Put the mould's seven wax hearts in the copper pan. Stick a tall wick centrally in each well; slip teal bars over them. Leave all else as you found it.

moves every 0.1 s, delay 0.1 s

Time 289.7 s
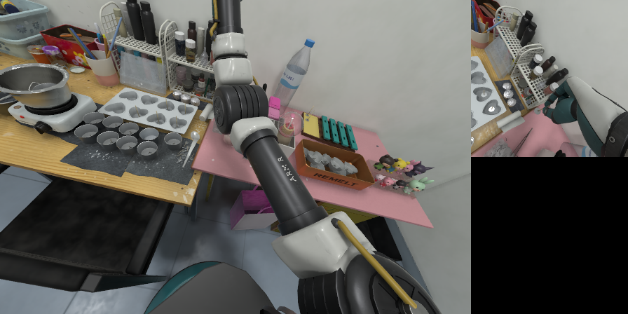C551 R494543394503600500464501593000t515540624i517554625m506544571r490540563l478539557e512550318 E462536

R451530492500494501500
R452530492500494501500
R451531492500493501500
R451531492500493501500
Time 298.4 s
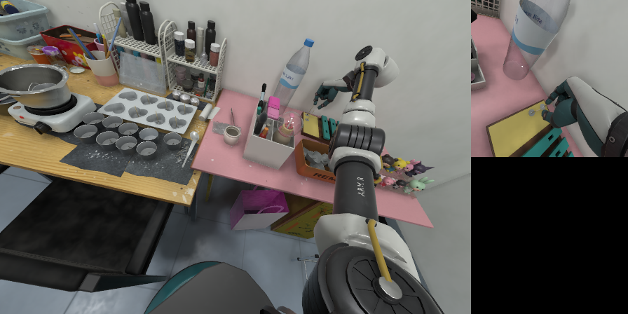C551 R613582402500600500465500594005t515532624i516561626m506543575r490540566l479539559e586555313 E462536

hold
R498505495500501500500
R497512494
R498515494
R498513496500500500500
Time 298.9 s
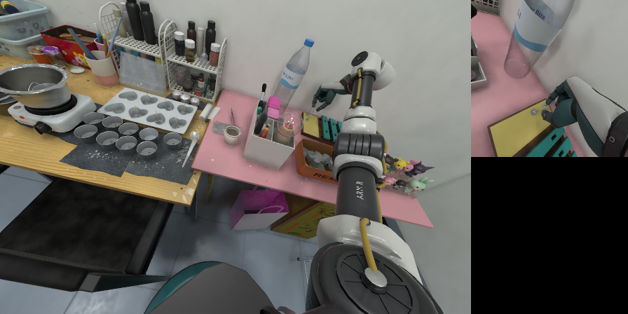C551 R612586401500600500465500594005t515532624i516561626m506543575r490540566l479539559e590559310 E462536

R497511497
R498510496
R499506496
hold
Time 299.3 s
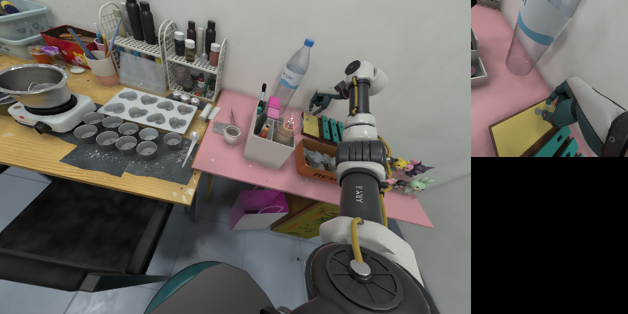C551 R612591401500600500465500594005t515532624i516561626m506543575r490540566l479539559e593561307 E462536

hold
hold
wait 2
R498498496
hold
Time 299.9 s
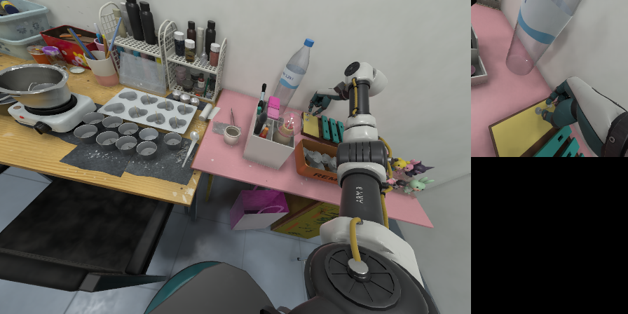C551 R612591401500600500465500594005t515532624i516561626m506543575r490540566l479539559e594562306 E462536

hold
R499498496
hold
hold
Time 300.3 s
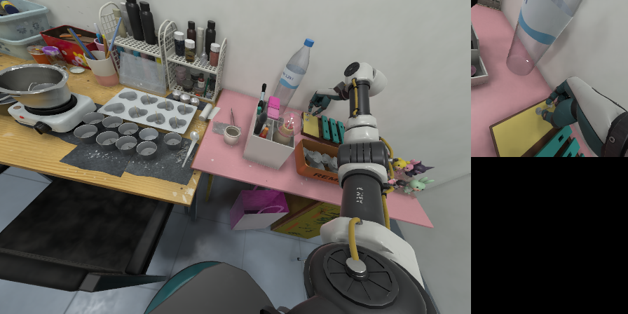C551 R612591401500600500465500594005t515532624i516561626m506543575r490540566l479539559e594562306 E462536

R500498497
R501498498
hold
hold
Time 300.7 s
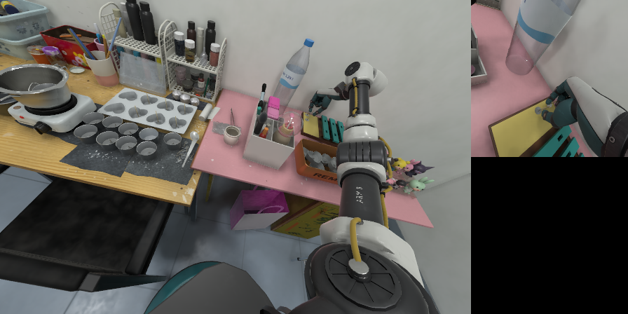C551 R612591401500600500465500594005t515532624i516561626m506543575r490540566l479539559e594562307 E462536

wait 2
Rt500504500i500495500
hold
Ri500494500
Rt500503500i501494500
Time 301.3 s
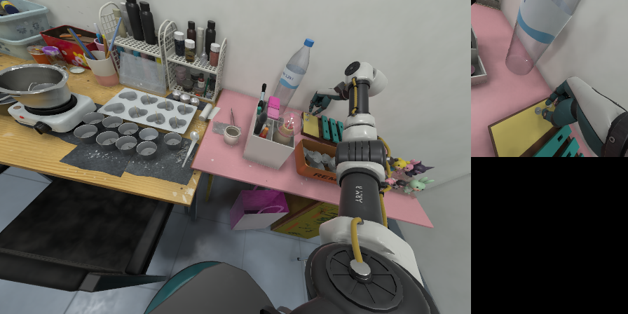C551 R612591401500600500465500594000t515535624i516558626m506543575r490540566l479539559e593562307 E462536

Rt500503501i501494500
Rt500503500
R499497496i500498499
R499495496t500503499i500496499m500500499r500500499
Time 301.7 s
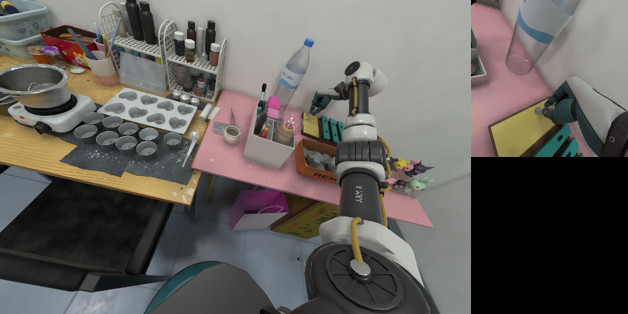C551 R612591401500600500465500594000t515537625i517552626m506543575r490540566l479539559e593562307 E462536

R499493496m500500497r500500498l500500498
R499490497
R499491497i500498499m500500497r500500498
hold
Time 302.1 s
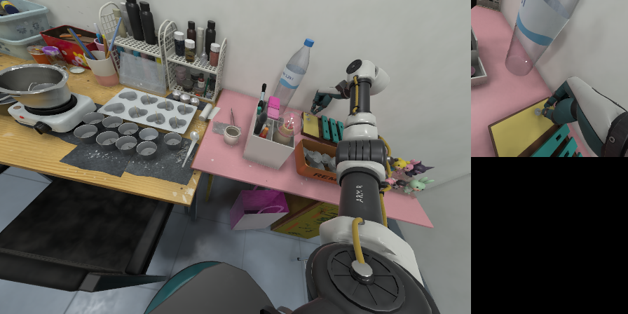C551 R612589401500600500465500594000t515537625i517551626m506543572r490540564l479539558e592561308 E462536

hold
hold
R498484496
R496469495
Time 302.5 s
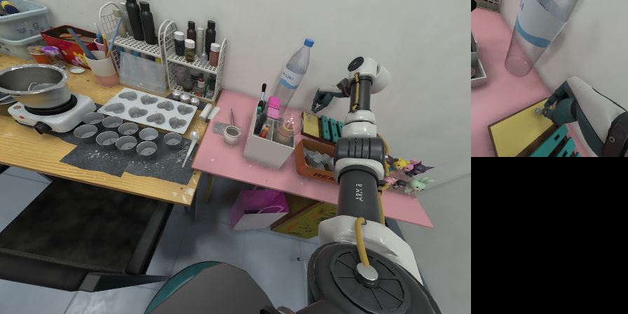C551 R612588401500600500465500594000t515537625i517552625m506543571r491540563l479539557e591560309 E462536

R493453495501500500500
R490447493501499500500
R485443492
R481443491502499499500
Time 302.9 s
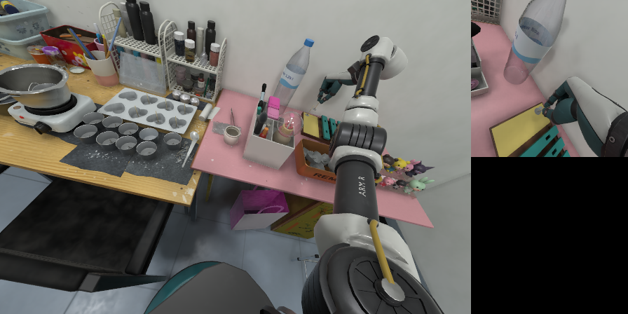C551 R611573400500600501465499594000t515537625i517552625m506543571r491540563l479539557e585553313 E462536

R477444491502499499500
R475446490502499499500
R471448490502498500500
R468451491502498500500
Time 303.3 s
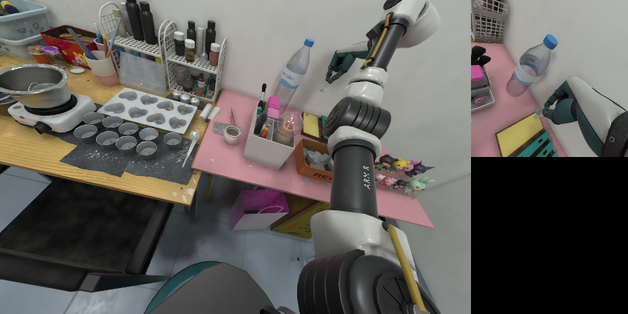C551 R602551398500600503463497593000t515537625i517552625m506543570r491540563l479539557e576542317 E462536

R465453492502498500500
R462455492502498500500
R458459492502498500500
R454462493501497500500
